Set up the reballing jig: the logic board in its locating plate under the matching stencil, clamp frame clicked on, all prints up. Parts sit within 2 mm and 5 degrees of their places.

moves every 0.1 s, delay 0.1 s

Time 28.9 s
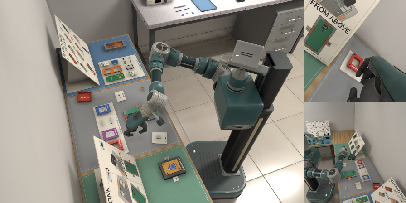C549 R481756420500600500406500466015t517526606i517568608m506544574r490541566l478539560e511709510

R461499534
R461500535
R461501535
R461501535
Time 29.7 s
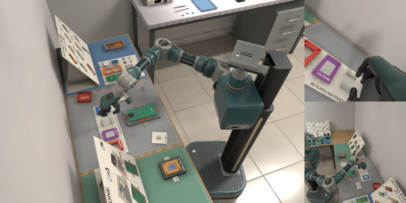C549 R446758450500600500406500466015t517526606i517568608m506544574r490541566l478539560e515716527

R463511533
R465513531
R473512524
R482510516
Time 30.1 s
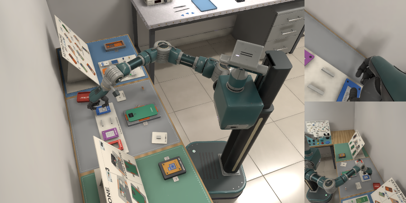C549 R430763464500600499406500465015t517526606i517568608m506544574r490541566l478539560e515720528

R492505508
R498501502
hold
hold
hold
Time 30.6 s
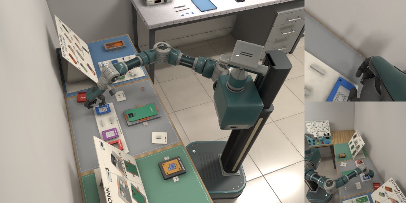C549 R427765467500600499406500465015t517526606i517568608m506544574r490541566l478539560e515722527

hold
R501499498
R502499498
R502499498
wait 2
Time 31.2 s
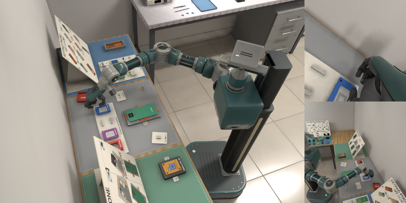C549 R427765466500600500406500465015t517526606i517568608m506544574r490541566l478539560e515722527

R501506499
R502513498
R502517498
R501515499501501500500
R501513499
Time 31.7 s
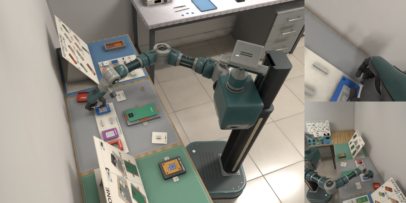C549 R427769466500600500406500465015t517526606i517568608m506544574r490541566l478539560e515724527

R501509499500500500500
hold
R501501500
hold
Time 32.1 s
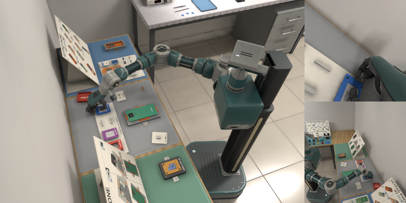C549 R427773466500600500406500466015t517526606i517568608m506544574r490541566l478539560e515726527

Rt500499501
Rt500502501i500497500
Rt501508501i501492500
Rt500503500i500499499r500500499l501500499
Rt500503499i500497498m500500498r500500498l501500498
Rt500504498i500496497m500500497r500500497l501500497
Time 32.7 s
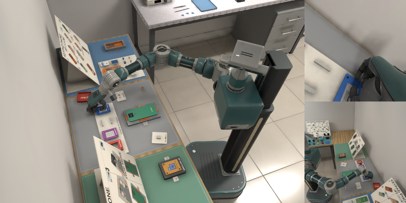C549 R427773466500600500406500466009t517530606i518564608m506544574r490541566l478539560e515726527

Rt501505498i501494498m500500497r500500497
Rt501504499m500500497r500500497l501500497
Rt501504499i501496499m500500497r500500497
Rm500500497r500500497l500500498
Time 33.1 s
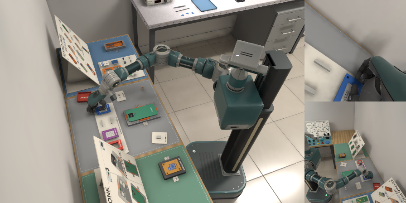C549 R427773466500600500406500466005t518533605i518561606m506544571r490540563l479539557e515726527

Rt500505499m500500497r500500497l500500498
Ri500495499m500500497l500500498
Rm500500497r500501497l500501498
Rm500500497l500501498
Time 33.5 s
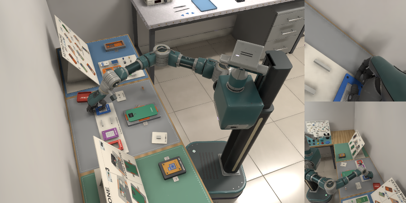C549 R427773466500600500406500466004t518533605i518561606m506544567r490540560l479540554e515726527

R501499499
R501494499t501506498i501494498m500501498r500501498l500501499
R503487498
R511477492
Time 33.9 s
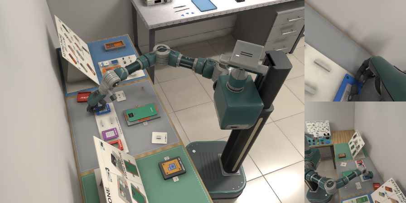C549 R427773466500600500406500466004t517533606i518561607m506544564r490541558l479541552e515725527

R521471484m500501499r499501499l500501499
R530471476
R536475471
R540480469
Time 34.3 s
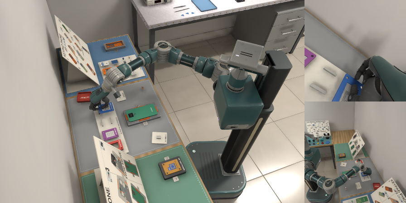C549 R435762460500600500406500466005t518533606i518561607m506545563r490542556l478542551e516720529

R541485467
R541491465
R542495464
R542497464
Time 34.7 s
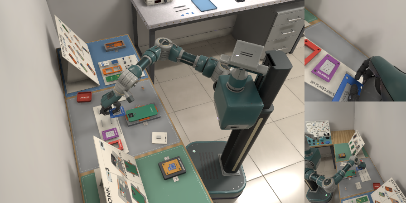C549 R452756447499600500406499466005t518533606i518561607m506545563r489542556l478542551e516715528

R541498464
R540499463
R540500462
R540500462
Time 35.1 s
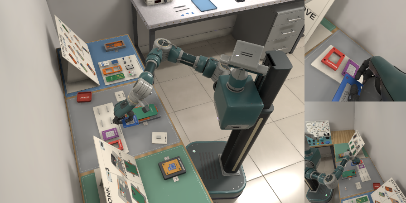C549 R469755432499600500406499466005t518533606i518561607m506545563r489542556l478542551e514712521

R539500462
R539500461
R539501460
R538502460500500499500
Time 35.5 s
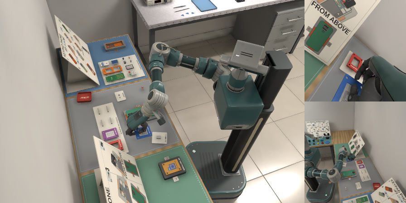C549 R485755416500600500406500466005t518533606i518561607m506545563r489542556l478542551e511709508

R537504460
R537506460
R537508460
R536510461
